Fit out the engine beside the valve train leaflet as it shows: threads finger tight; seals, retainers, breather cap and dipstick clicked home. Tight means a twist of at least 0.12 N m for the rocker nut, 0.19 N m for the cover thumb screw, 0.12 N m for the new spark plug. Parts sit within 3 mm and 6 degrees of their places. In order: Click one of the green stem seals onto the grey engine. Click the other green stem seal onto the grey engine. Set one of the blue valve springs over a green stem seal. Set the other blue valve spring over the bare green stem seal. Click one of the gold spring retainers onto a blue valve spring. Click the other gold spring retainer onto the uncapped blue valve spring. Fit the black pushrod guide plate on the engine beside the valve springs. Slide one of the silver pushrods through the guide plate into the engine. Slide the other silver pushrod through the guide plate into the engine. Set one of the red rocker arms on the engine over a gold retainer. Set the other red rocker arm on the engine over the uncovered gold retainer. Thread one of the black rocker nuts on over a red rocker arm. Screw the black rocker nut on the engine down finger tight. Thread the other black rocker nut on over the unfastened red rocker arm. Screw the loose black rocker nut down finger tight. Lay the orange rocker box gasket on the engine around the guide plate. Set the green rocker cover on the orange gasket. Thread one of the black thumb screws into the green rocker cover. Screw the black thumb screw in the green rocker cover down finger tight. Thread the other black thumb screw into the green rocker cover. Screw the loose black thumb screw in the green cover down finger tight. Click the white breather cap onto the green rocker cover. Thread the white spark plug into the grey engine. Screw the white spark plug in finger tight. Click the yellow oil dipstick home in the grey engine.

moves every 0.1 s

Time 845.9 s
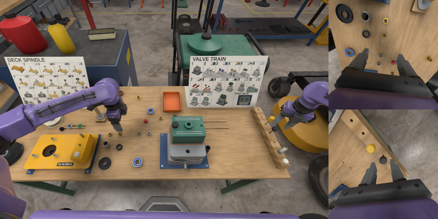C553 R638647339500600500587500451040e631562261 L449647341500600500499500600080e387581286

hold
hold
R500507499
R499515499
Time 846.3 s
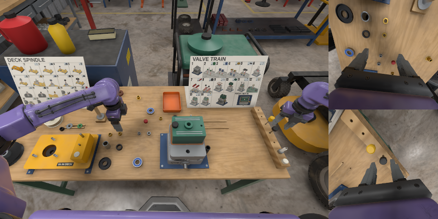C553 R638648339500600500587500451040e631562261 L449647341500600500499500600080e387581286

R499521499
R499523499
R500518500
R500513500
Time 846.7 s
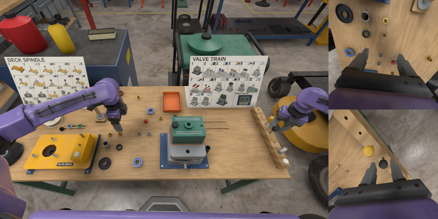C553 R638655338500600500587500451040e630563263 L449647341500600500499500600080e387581286

R500507500
hold
hold
R500500500500500500460
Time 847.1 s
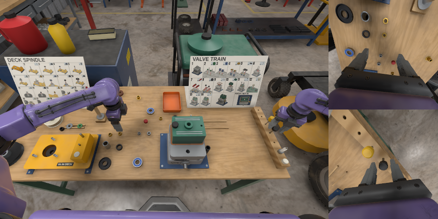C553 R638656339500600500587500451040e630563264 L449647341500600500499500600080e387581286

hold
hold
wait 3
R500490499
R500478499e504498489
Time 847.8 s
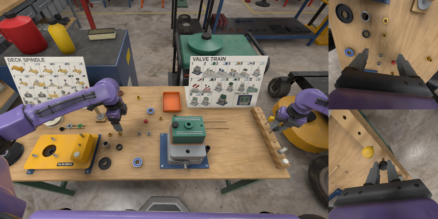C553 R638656339500600500587500451024e630563264 L449647341500600500499500600080e387581286

R500465500e505496484
R498456500500498500500e505495484
R493453499500492500500e505496484
R484454497500485500500
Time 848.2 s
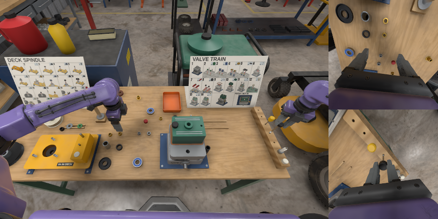C553 R638644339500600501588500453024e631562259 L449647341500600500499500600080e387581286

R469456495499477500500
R454457493499471500500
R443460491499467500500
R436463489499465500500
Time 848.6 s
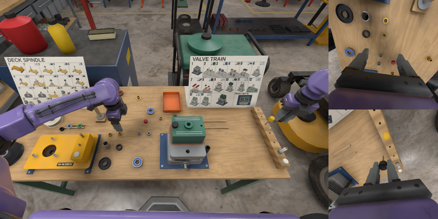C553 R626631337500600501598500478024e633561254 L449647341500600500499500600080e387581286

R433466489499464500500
R432467489499462500500
R431468489499460501500
R431469488499458501500
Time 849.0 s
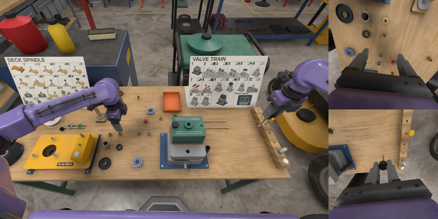C553 R605620333501600500598499518024e632558254 L449647341500600500499500600080e387581286

R431469488500456501500
R431469488500454501500e489479518
R430469488500454501500e486476521
R430469488499455500500e483474524
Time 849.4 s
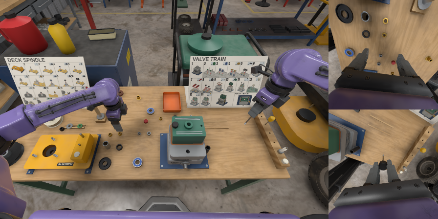C553 R584610330500600501579499561024e629551259 L449647341500600500499500600080e387581286

R430469488499456500500
R430470488499458500500
R430470488499460501500
R429472488499462501500
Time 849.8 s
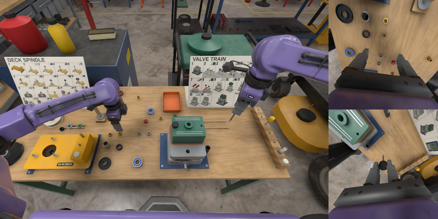C553 R563600326501600500544499590024e622542267 L449647341500600500499500600080e387581286

R431477488499463501500e470485534
R435484489499464501500e473499538
R447496491499468501500e481514536
R462506494500473501500e488525532
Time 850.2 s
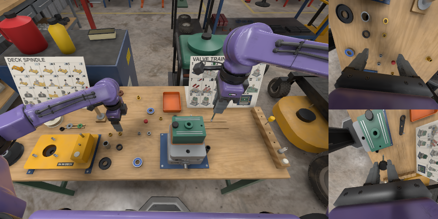C553 R543594323501600500507500600024e614539278 L449647341500600500499500600080e387581286

R478513496500482501500e496526522
R490514498
R497511499
R499507499
